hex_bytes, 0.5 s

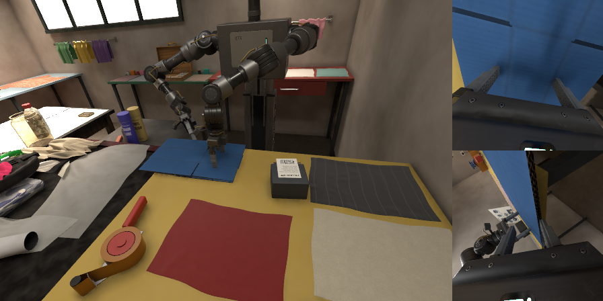R -221 528 979, 34 34 -88, 12 91 40, 50. L -78 543 786, -1 100 0, 27 0 96, 110. Base. Camera 1366, -4 54 84, 100 8 0

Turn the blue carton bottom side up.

81878981D8008008008AC800800800800800800003800800800
